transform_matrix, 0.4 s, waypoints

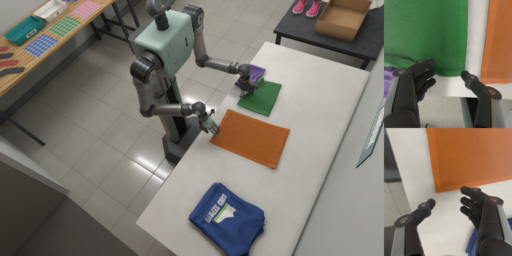R 394 -170 909, 26 1 -97, 97 4 26, 50, tips 0 -35 145, 23 33 147, 0 33 146, -23 33 147. L 450 212 896, 8 6 -99, -10 -99 -7, 51, tips 0 35 145, 23 -33 147, 0 -33 147, -23 -33 146. Base. Camera 886 -814 2266, -38 38 -84, 83 53 -14
right matrix: -0.042 0.965 0.257 0.394 0.999 0.040 0.013 -0.170 0.003 0.258 -0.966 0.909; gripper: 0.050; thumb: 0.000 -0.035 0.145; index: 0.023 0.033 0.147; middle: 0.000 0.033 0.146; ring: -0.023 0.033 0.147
left matrix: 0.991 -0.104 0.082 0.450 -0.109 -0.992 0.057 0.212 0.076 -0.065 -0.995 0.896; gripper: 0.051; thumb: 0.000 0.035 0.145; index: 0.023 -0.033 0.147; middle: 0.000 -0.033 0.147; ring: -0.023 -0.033 0.146
base: 0.000 0.000 0.000

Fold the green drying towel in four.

right index: 0.023 0.034 0.146; middle: 0.000 0.034 0.146; ring: -0.023 0.032 0.146
left matrix: 0.998 -0.011 0.054 0.529 -0.016 -0.995 0.103 0.189 0.053 -0.104 -0.993 0.881; ring: -0.023 -0.033 0.147
